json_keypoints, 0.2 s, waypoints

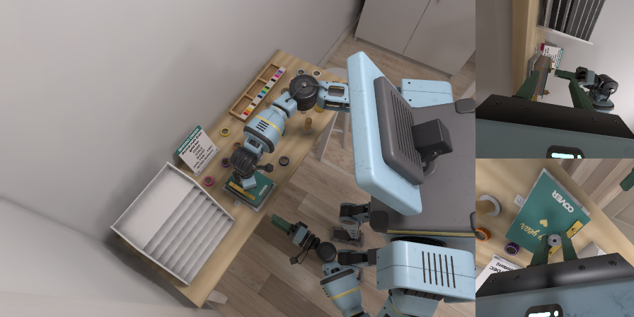R 559 -29 97, 0 0 -100, -45 89 0, 24. L 436 88 70, 91 -42 1, 0 2 100, 60. Base. Camera 417 404 1224, 16 -42 -89, -98 -18 -9
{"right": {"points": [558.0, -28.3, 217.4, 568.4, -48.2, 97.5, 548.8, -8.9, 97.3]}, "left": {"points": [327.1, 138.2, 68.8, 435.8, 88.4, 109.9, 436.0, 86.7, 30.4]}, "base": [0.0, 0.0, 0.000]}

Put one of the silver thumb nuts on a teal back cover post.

{"right": {"points": [555.6, -23.5, 217.4, 563.9, -39.4, 97.5, 548.3, -8.1, 97.4]}, "base": [-0.1, 0.2, 0.000]}
